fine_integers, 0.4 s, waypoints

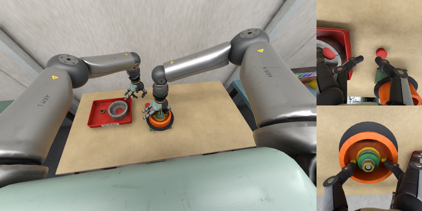R 464 -64 137, 1 0 -100, -4 100 0, 70, tips 0 -43 145, 23 101 131, 0 44 147, -23 101 131. L 641 65 111, -1 0 -100, 0 -100 0, 28, tips 0 24 145, 23 -102 129, 0 -22 147, -23 -101 131. Base. Head -7 56. Camera 128 -10 738, 55 -7 -83, -13 -99 0
46414,-6383,13714,-555,31333,18,6956,0,-4281,14497,2303,10064,13099,0,4446,14745,-2303,10106,13060,64105,6470,11124,31391,-9,-110,2756,0,2365,14482,2303,-10228,12905,0,-2161,14674,-2303,-10055,13105,0,0,0,-1303,9791

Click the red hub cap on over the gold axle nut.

46211,-6373,16348,-573,31297,-47,6911,0,-4444,14519,2303,10279,12893,0,4326,14736,-2303,10340,12828,63934,6527,11331,31391,-4,-78,2775,0,2372,14491,2303,-10181,12946,0,-2212,14649,-2303,-10374,12789,31,-2,1,-1317,9774
